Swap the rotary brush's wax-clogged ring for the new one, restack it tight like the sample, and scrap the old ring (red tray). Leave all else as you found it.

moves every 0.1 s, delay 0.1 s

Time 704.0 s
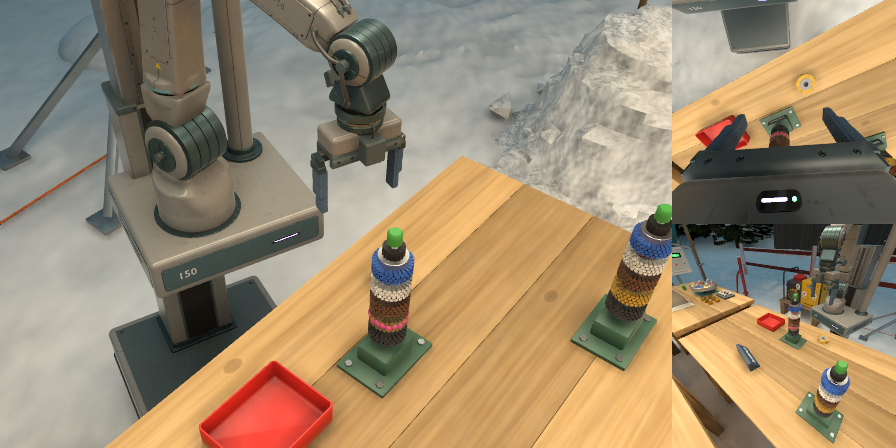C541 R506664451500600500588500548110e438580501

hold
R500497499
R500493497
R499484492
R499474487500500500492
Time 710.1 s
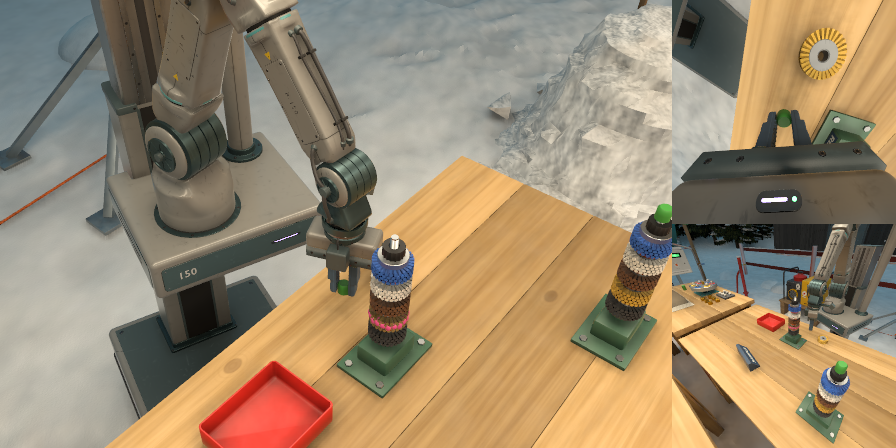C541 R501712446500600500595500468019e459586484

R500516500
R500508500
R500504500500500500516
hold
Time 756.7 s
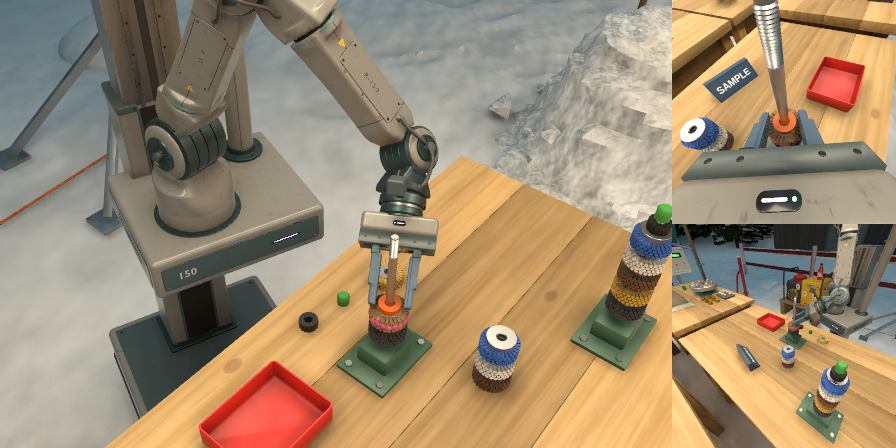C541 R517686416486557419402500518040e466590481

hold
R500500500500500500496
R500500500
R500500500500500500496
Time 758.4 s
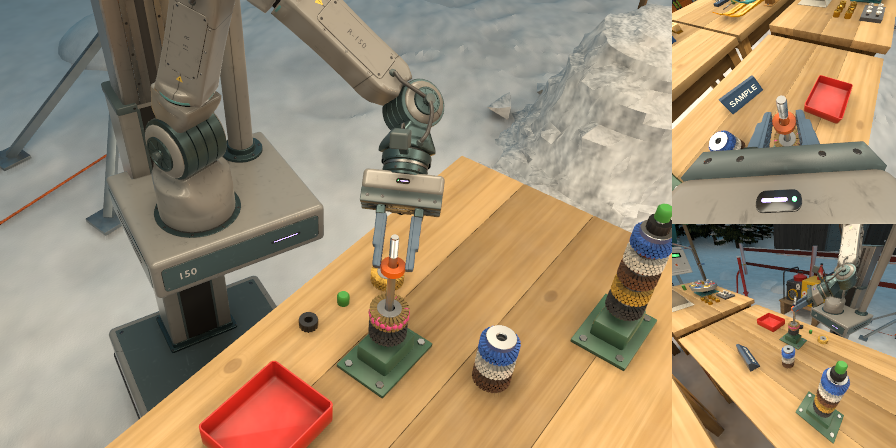C541 R517662416485557419402500518033e454584490

R500457501
R500464502
R500478508
R501493516500499500500
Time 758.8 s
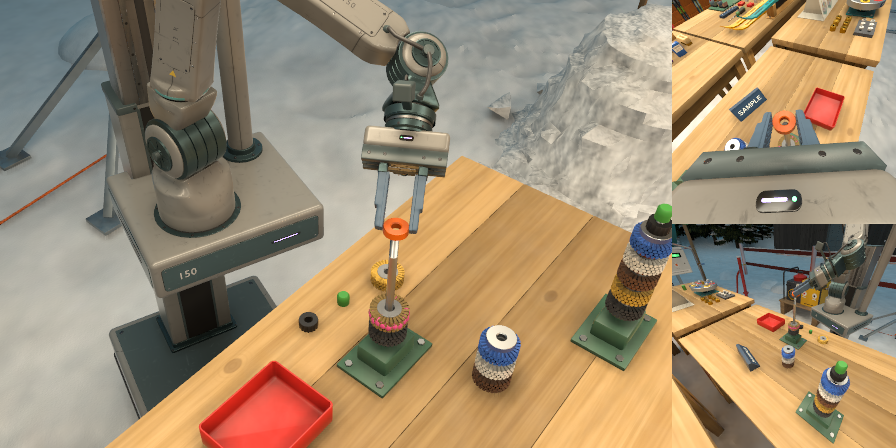C541 R517648417486557419402500518033e449582495

R501510527500497500500
R502522536500497500500
R502534543500496500500
R503542546500496500500
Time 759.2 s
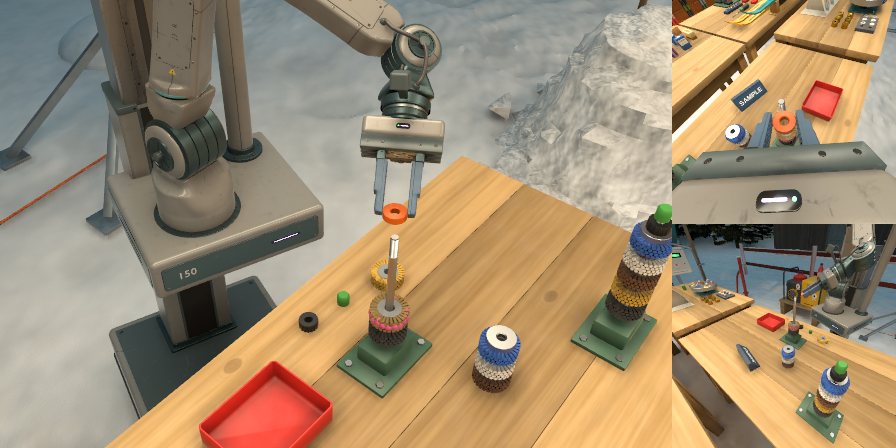C541 R518655431489557419401500514033e448582498

R502549545500496500500
R502551543500497500500
R501553541501497501500
R502552541501497500500
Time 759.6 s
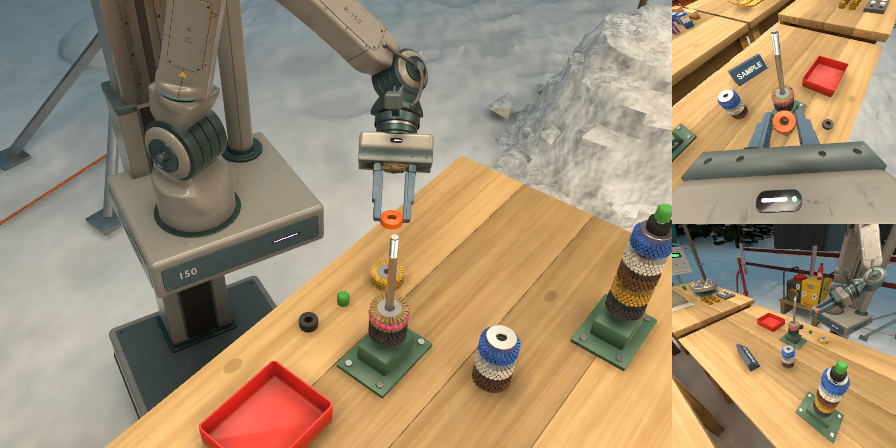C541 R519675449493557418400500509033e457584496

R502552542501496500500
R502551541500496500500
R502547537500497500500e545521494
R501540531500498500500
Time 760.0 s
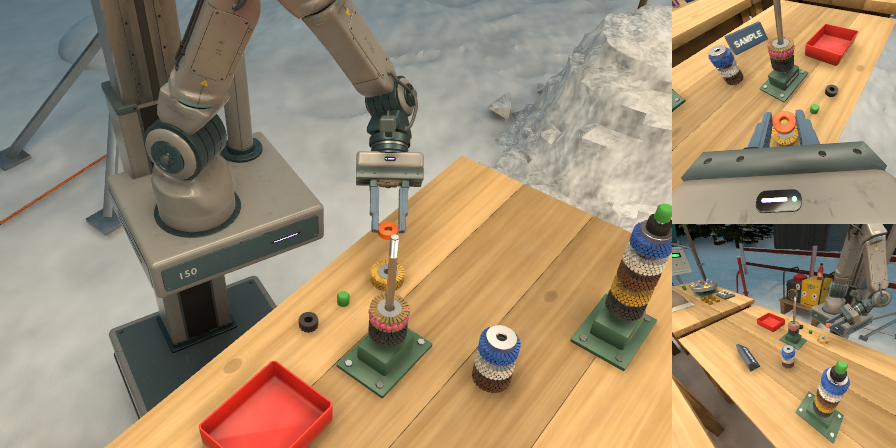C541 R520696465497557418400500503033e474591493

R501529522501498500500
R500518514
R500508506
hold
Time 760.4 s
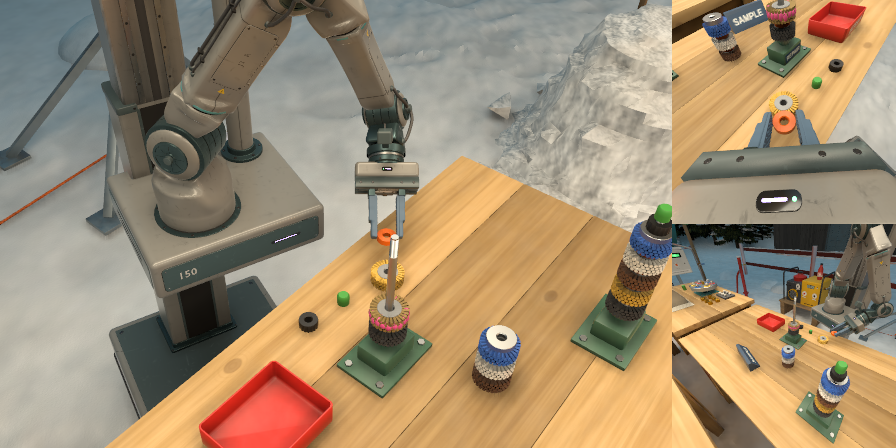C541 R520705472499557418400500501033e483596493

hold
R500499500
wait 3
R500501493
R500501485
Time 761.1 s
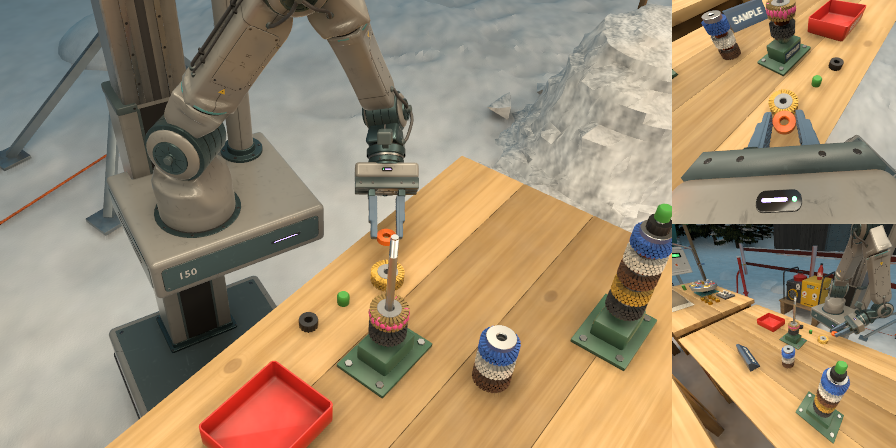C541 R520704472499557418400500502033e483596493

R500503474
R501503469
R501506472
R500508481
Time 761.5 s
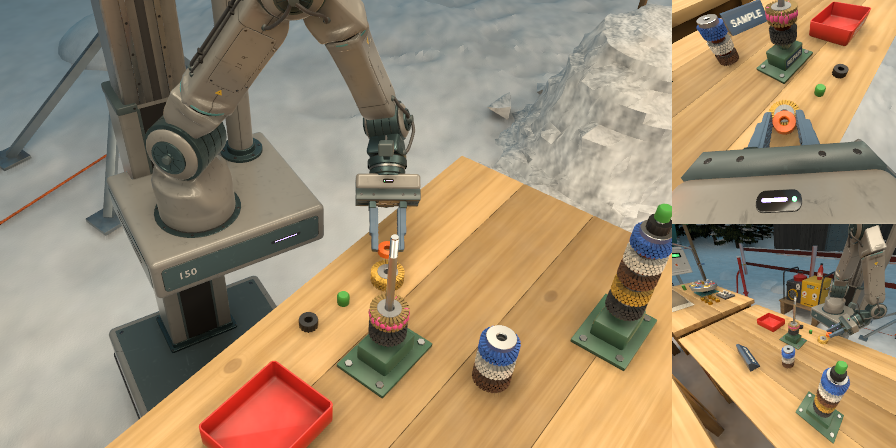C541 R521706461499557418400500502033e482596489

R500510491
R500509496
R500506499
R500503500500500500515
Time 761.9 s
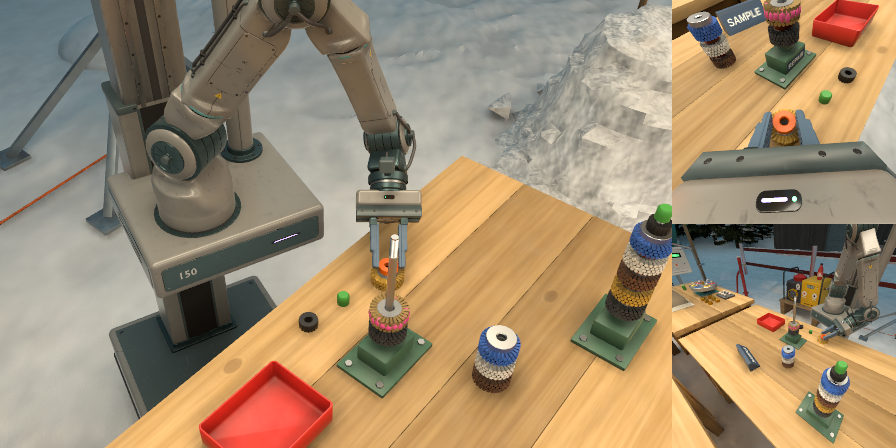C541 R521709457499557418400500502033e484598487

hold
hold
hold
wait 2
R500494503
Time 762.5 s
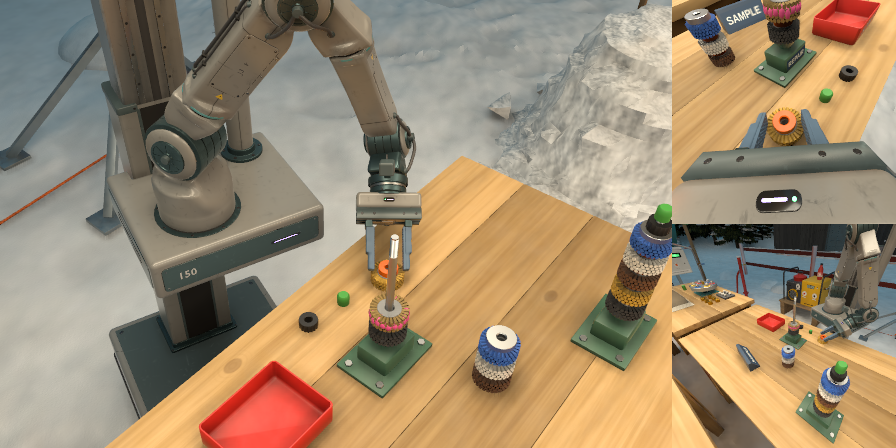C541 R521710457499557418400500502048e485598487

R500488505500500500504
R499481502500501500500
R499478493500503500513
R499476476500505500500
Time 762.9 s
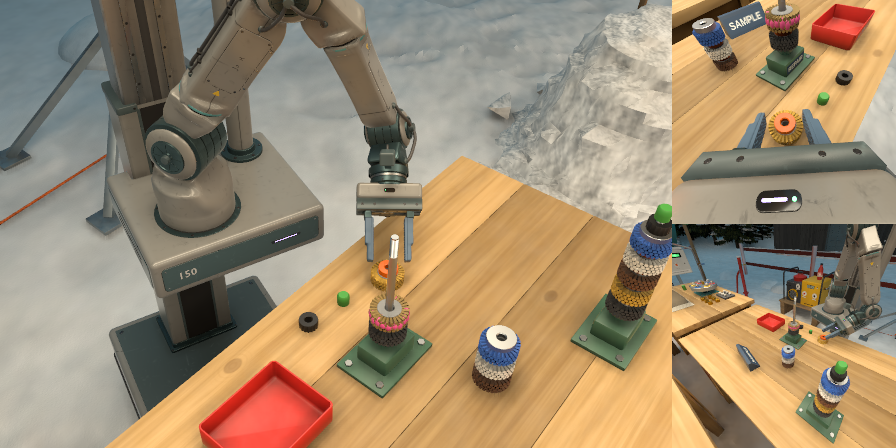C541 R520703458497557418400500503061e479594489

R499476461500506500512
R499475448500508500500
R498474444500509500500
R497479447500507500500
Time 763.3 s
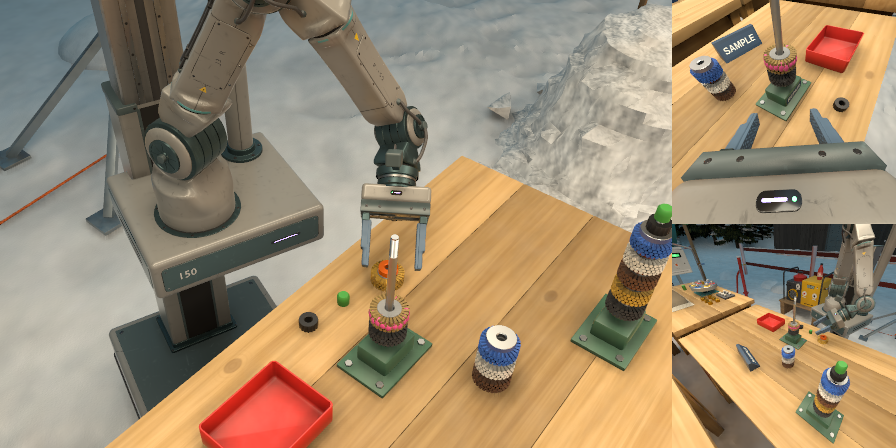C541 R520693439489558419401500514073e471591485

R496488454500505500500
R496497460
R495502463499501500497
R495504471
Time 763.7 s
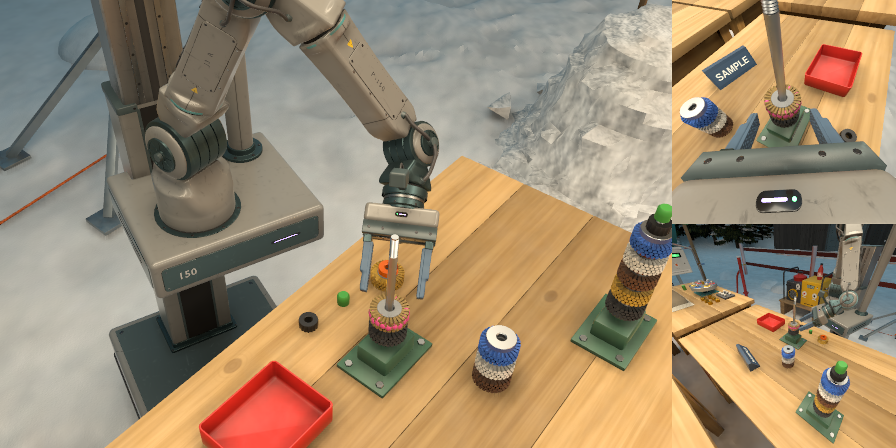C541 R517691420485557419402500519070e469591480

R497503481
R499502490
R499501496500500500496
hold
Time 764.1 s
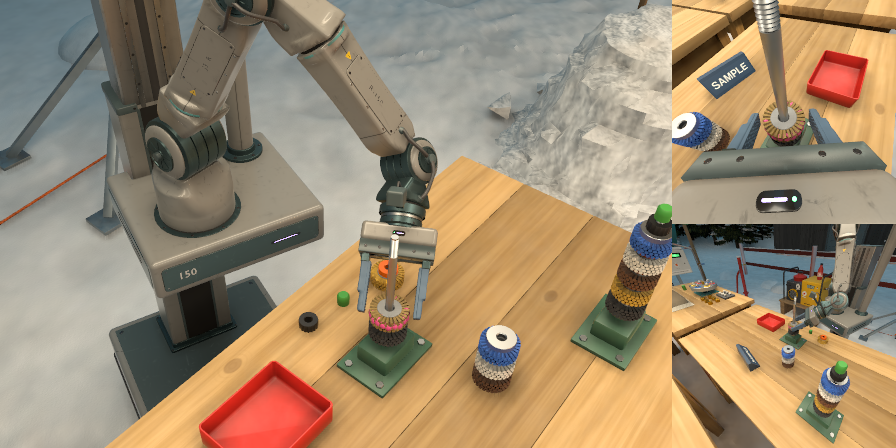C541 R517692416485557419402500518066e469592478

R500500500500500500496
hold
R500500500500499499496
hold
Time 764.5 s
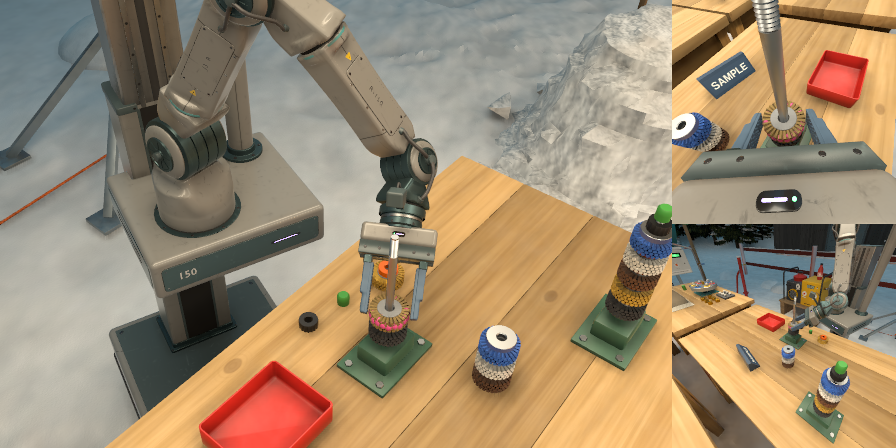C541 R517692416486557419402500518058e469592478

R500499500500500500496
hold
R500500500500500500496
R500500500500500500505
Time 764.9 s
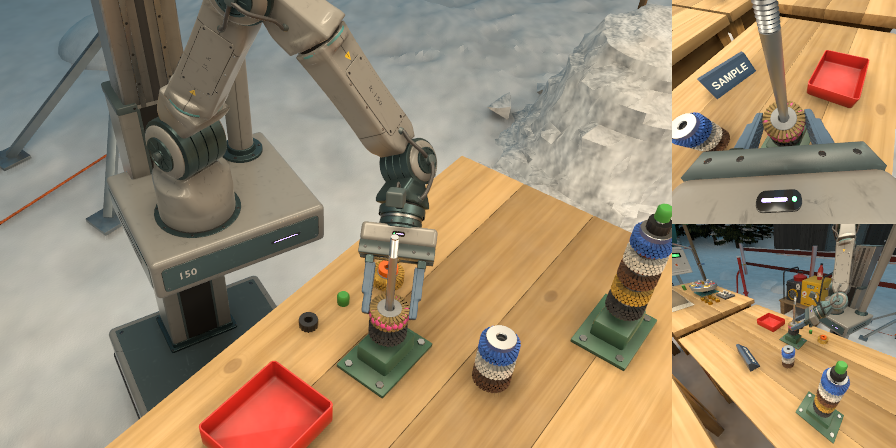C541 R517692416486557419402500518057e469592478

hold
hold
hold
R500493500
R500485500
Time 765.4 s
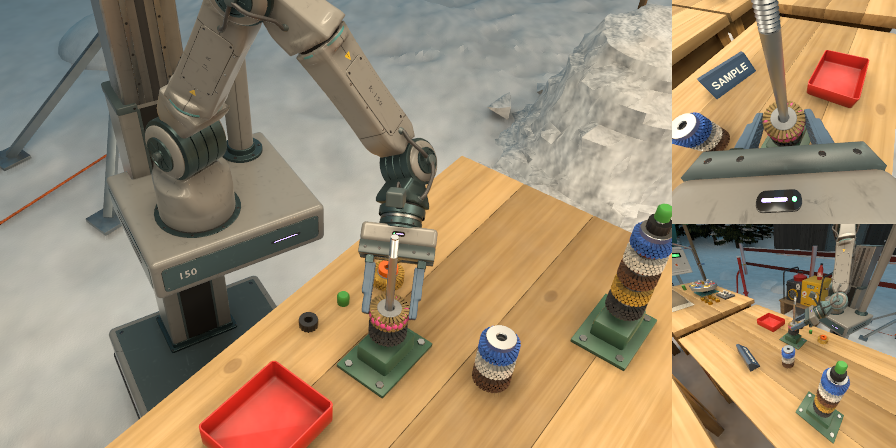C541 R517691416485557419402500518057e469592478

R500470500
R500459500
R500449500
R500447500
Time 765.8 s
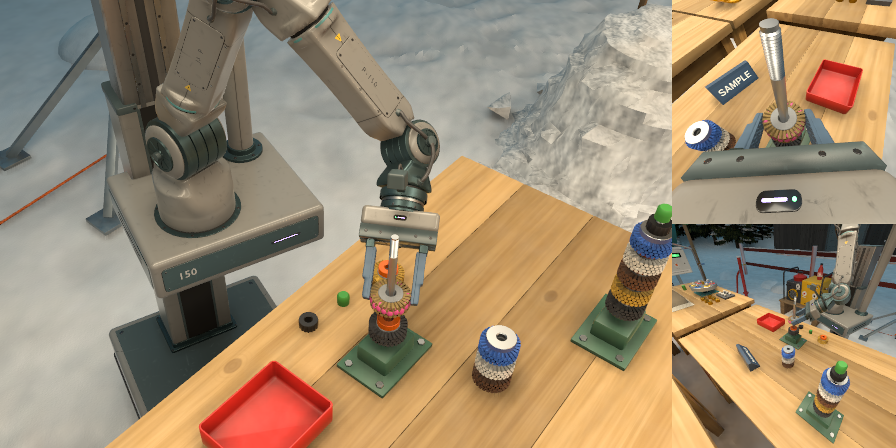C541 R517679416485557419402500518057e460587485

R500446500
R500446500
R499450500
R498457499
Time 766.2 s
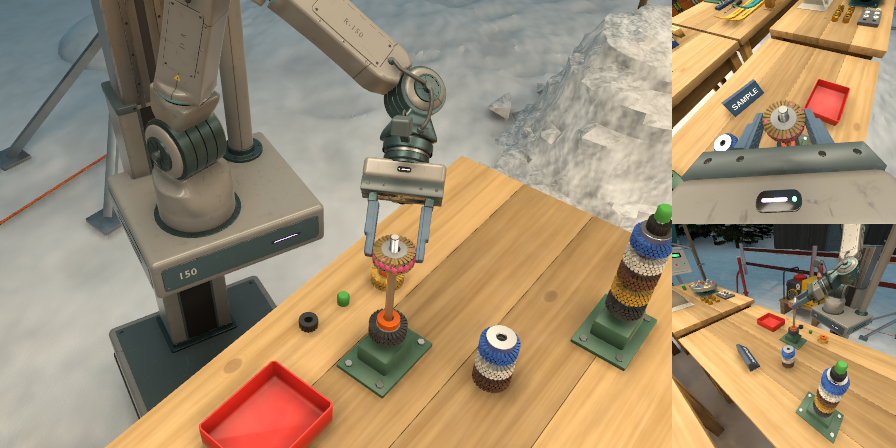C541 R517657416485557419402500518057e451583492

R493471496501501500500
R485485492502503500500
R473501486503505499500
R463512480504506498500
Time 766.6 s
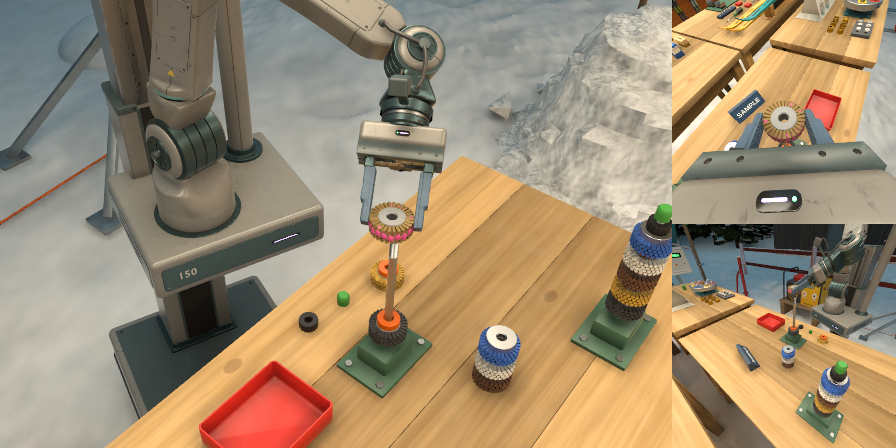C541 R513647414483559421402500521057e446582495

R453521474505508498500
R447526471506509498500
R448533469506509498500
R453539469505509498500
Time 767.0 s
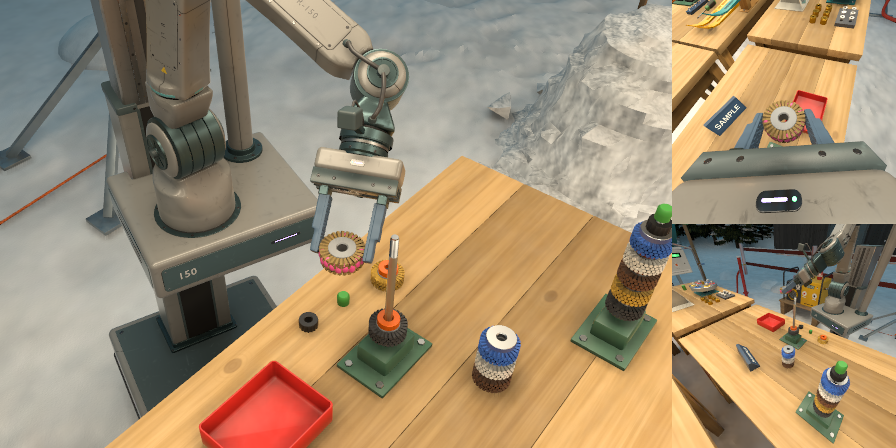C541 R493655404477565428405501531057e443581495

R463548470505508499500
R471554471504506499500
R479559473503505499500
R484560475502504499500
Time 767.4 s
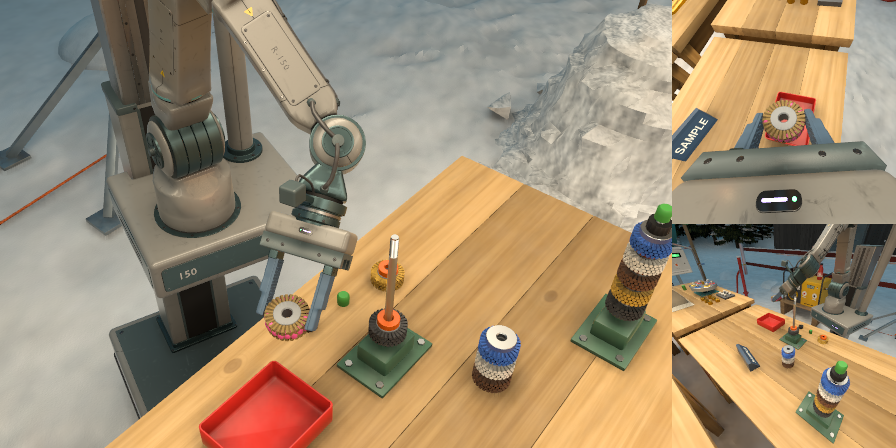C541 R479675392471570434409501541057e448584482

R488556477502503499500
R490548481502503499500
R493534487
R496521492501501500500e505509481
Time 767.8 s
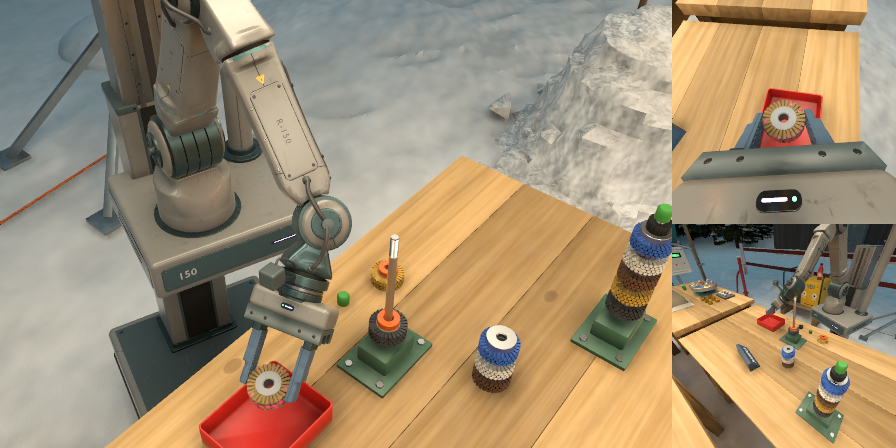C541 R474697383469572438411500545057e456591467

R498509496
hold
hold
hold
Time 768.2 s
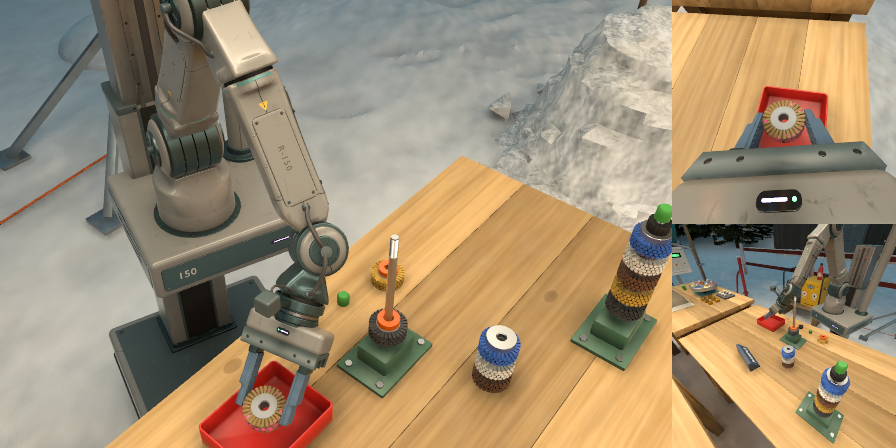C541 R473701382469572439411500546057e456592465

hold
R500506501
R500513501
R500522502
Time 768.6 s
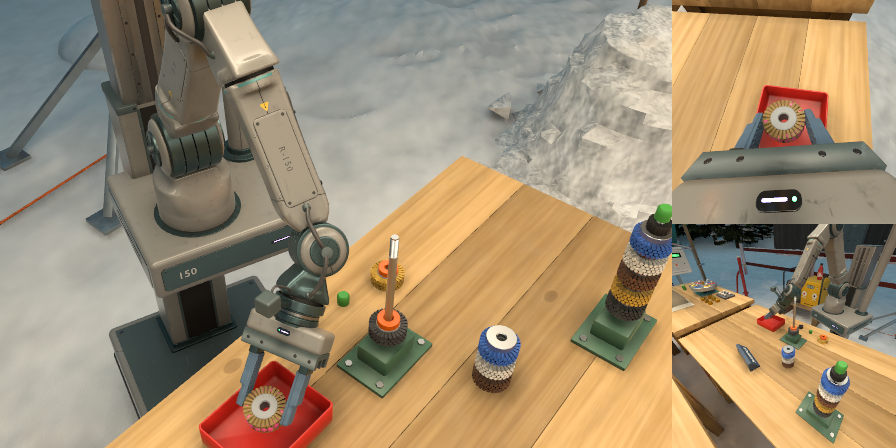C541 R473703382469572439411500546057e457593464

R500526502
R500523502
R500517501
R500509501
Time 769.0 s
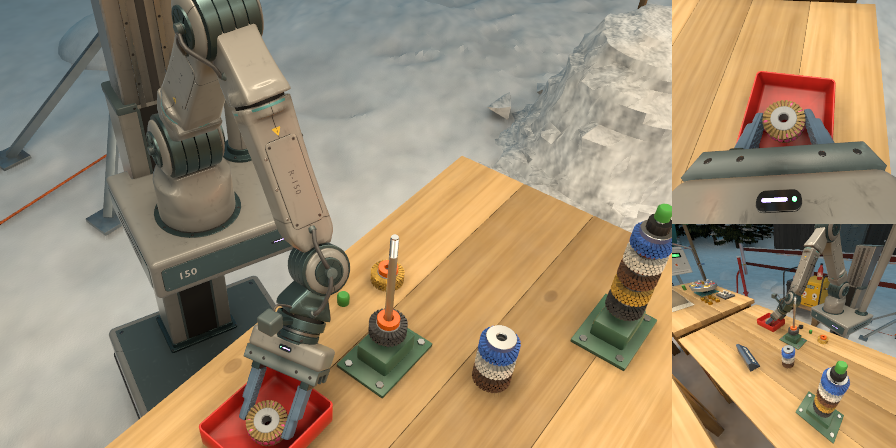C541 R473712383469572439411500545057e461597459

R500504500500500500510
R500501500500500500509
hold
hold
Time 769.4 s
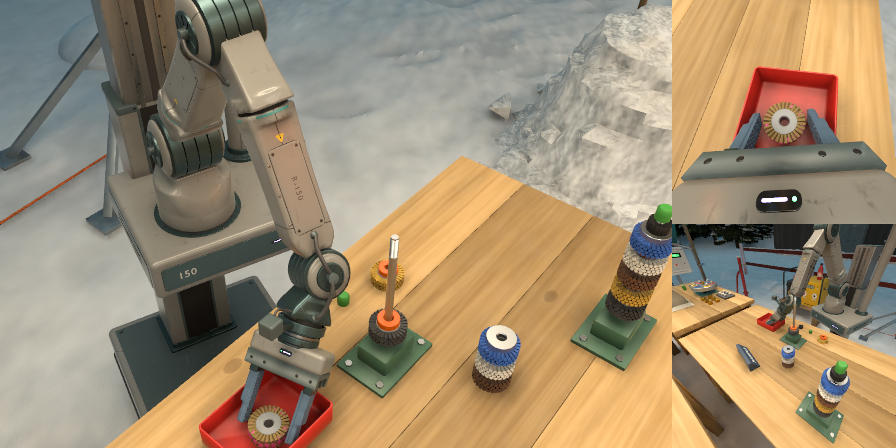C541 R473713383469572439411500545066e461598458

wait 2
R500495501
R501488503
R504477508
R506470513500499500500
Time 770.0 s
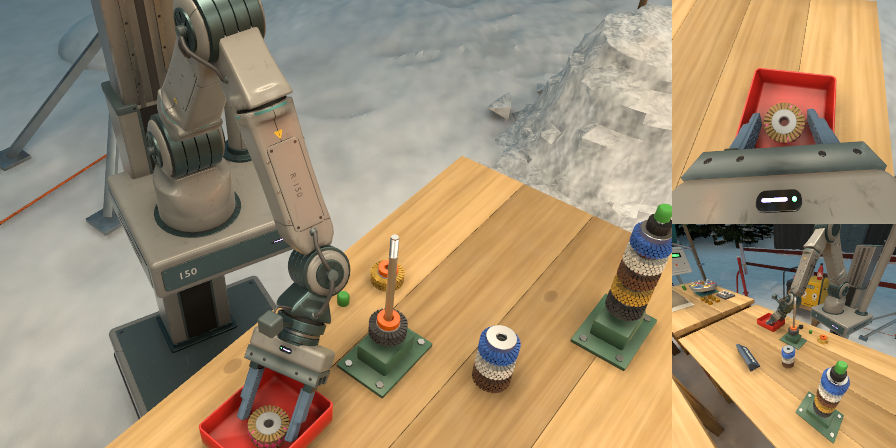C541 R473710384469572439411500546066e460595462

R510471521499497500500
R513476529498495500504
R518482540497493501500
R522485549496491501500
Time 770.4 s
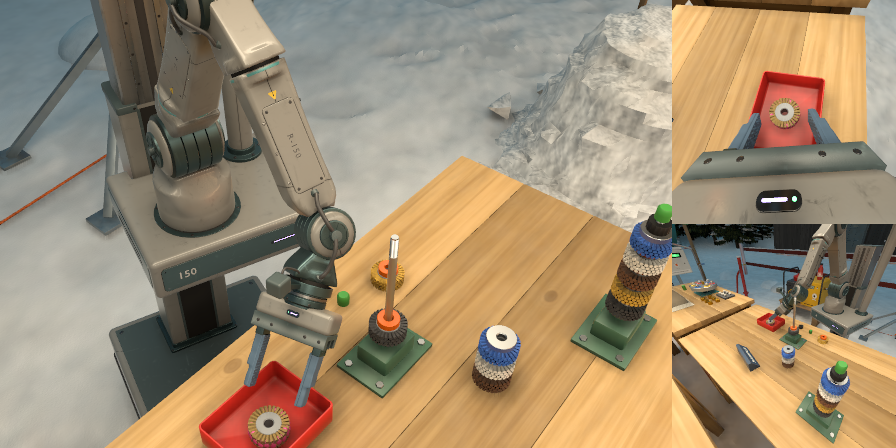C541 R478699393472571436409501541070e456589473

R525487554495490501500
R525488555495490501504
R526491556496490501500
R527494556496490501500
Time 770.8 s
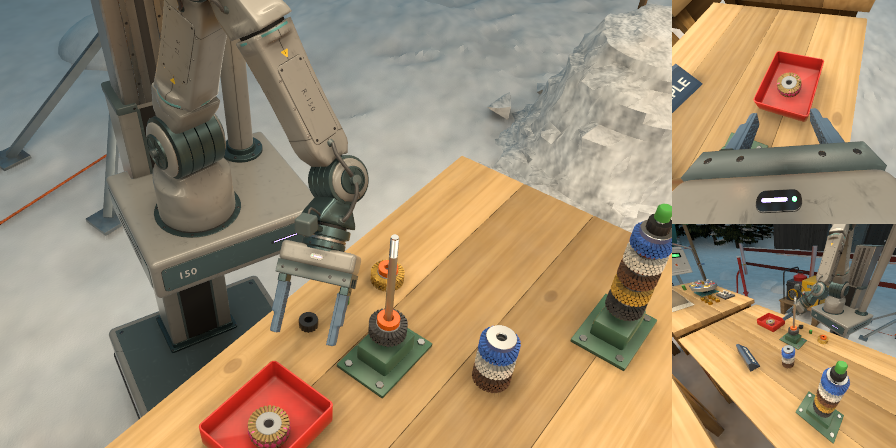C541 R488694415480566428404502528074e454584486

R529499556496491501500
R530503555496491501503
R532509553497492501500
R532513552497492501500
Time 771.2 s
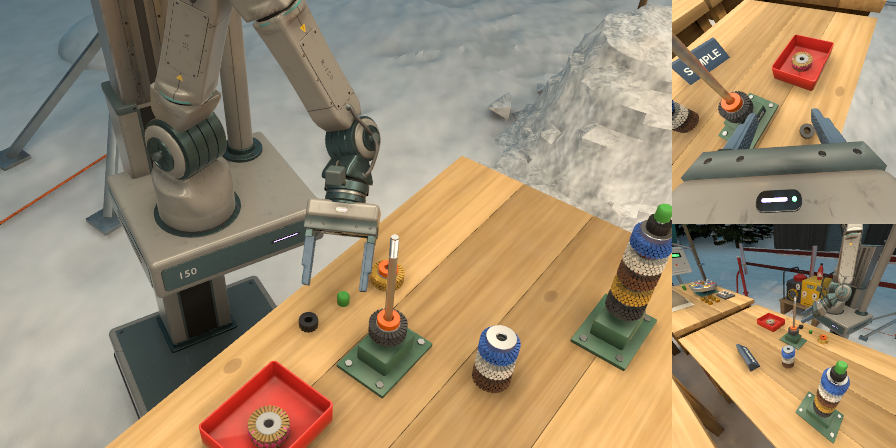C541 R500694437489562422401502515077e459585491

R533517550498493501500
R533520549498494501503
R529520543498495501500
R525518535498496501500
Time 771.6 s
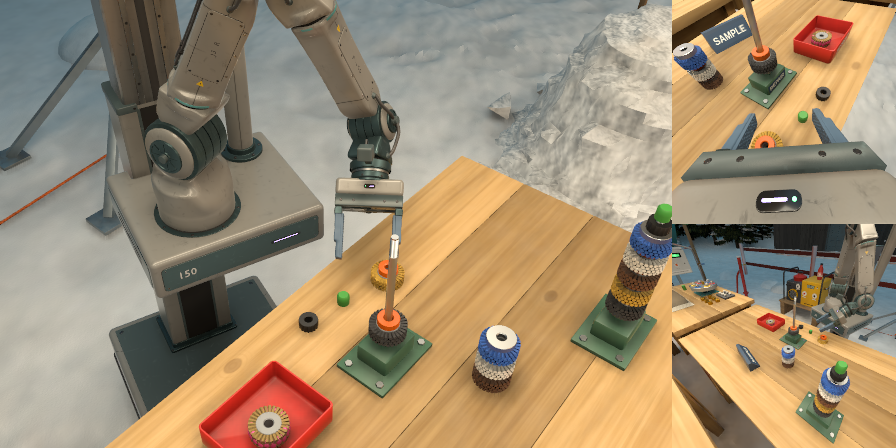C541 R514701457496559419400500506080e475592492

R517512524499497500500
R510508515500498500500
R504503507
R501501502
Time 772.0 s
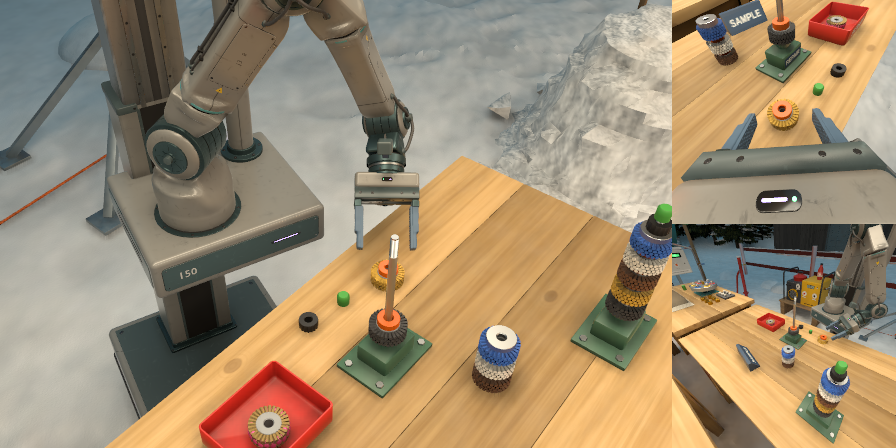C541 R520705466499557418400500502080e483595493

hold
hold
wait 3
R500505497
R500511493500500500495
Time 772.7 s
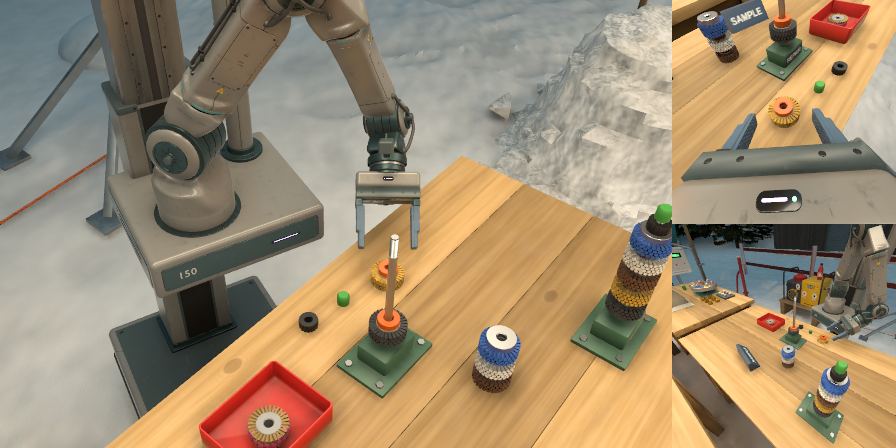C541 R521706466499558418400500502080e483596493

R500519486
R500521481500500500495
R500518481
R500510486
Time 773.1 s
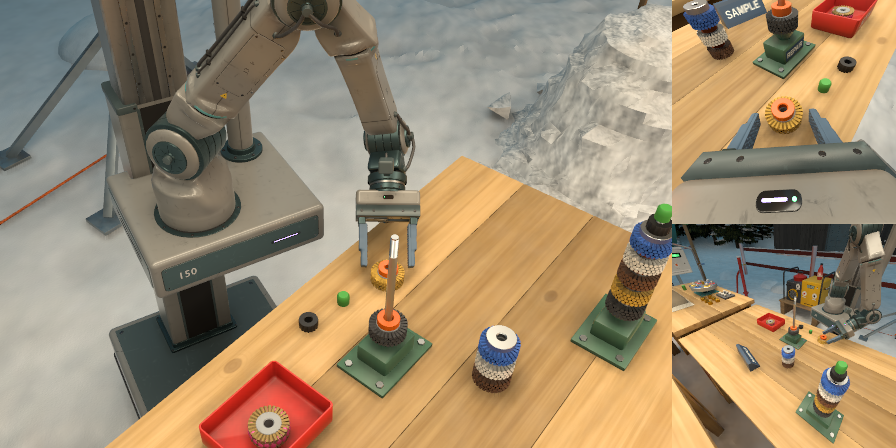C541 R520714460498558418400500502070e488600489

R500504492
hold
hold
R500500500
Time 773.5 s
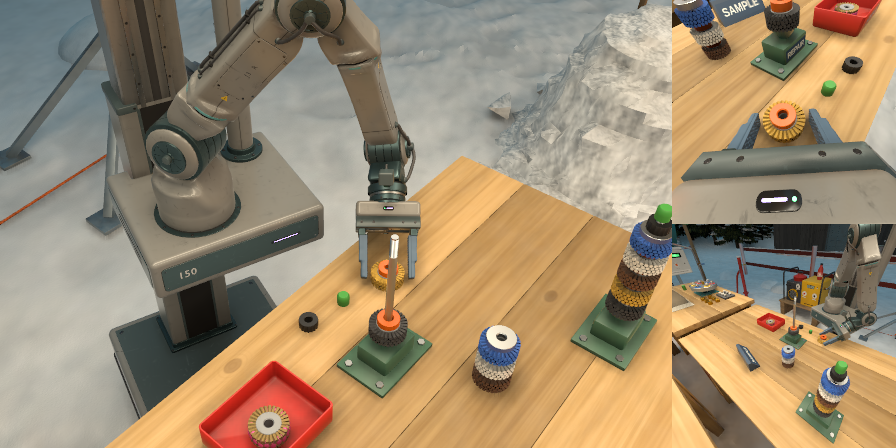C541 R520715457498558418400500502070e489601488

R500500500500499500496
hold
R500499500500500500496
R500499500500500500496
R500500500500500500496
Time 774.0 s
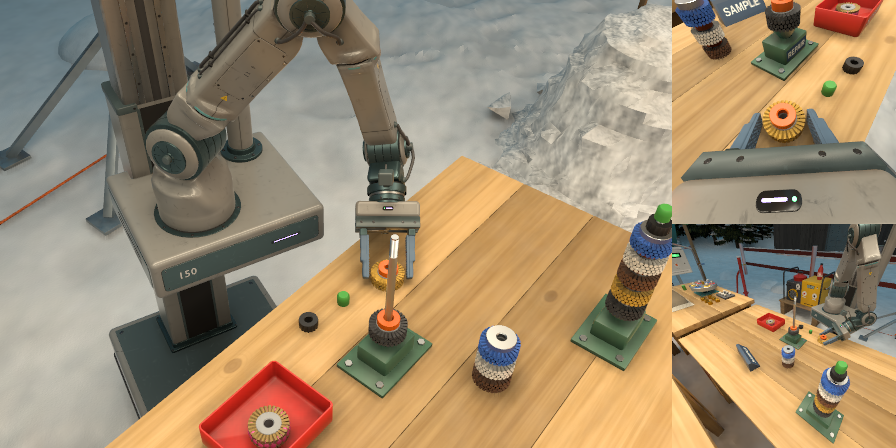C541 R520715457499557418400500501062e489601488

R500500500500500500496
R500500500500500500496
R500500500500500500496
R500500500500500500496
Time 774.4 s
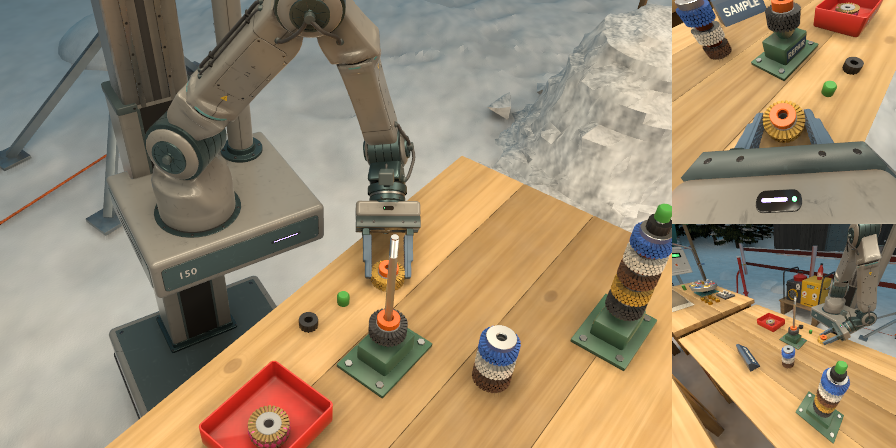C541 R520715457499557418400500501056e489601488

hold
R500500500500500500496
R500500500500500500505
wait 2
R500495500
R500488499
R500477498
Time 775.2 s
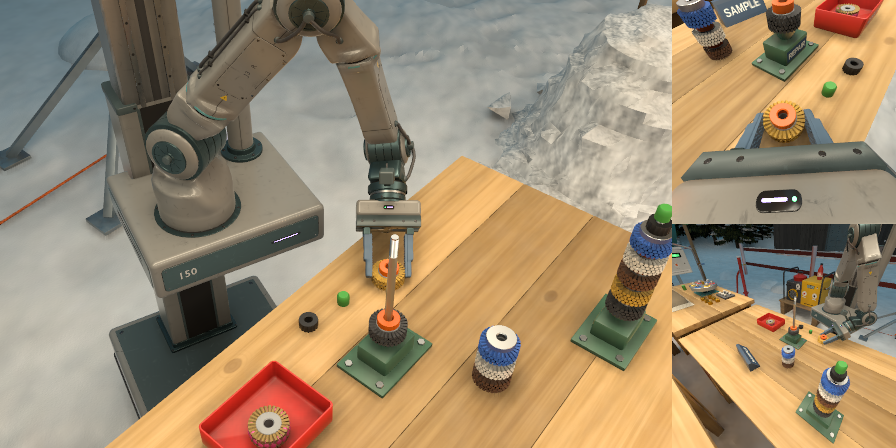C541 R521713457499558418400500501055e487599488

R501469496
R503459491500501500500
R505451486
R506445482499502500500
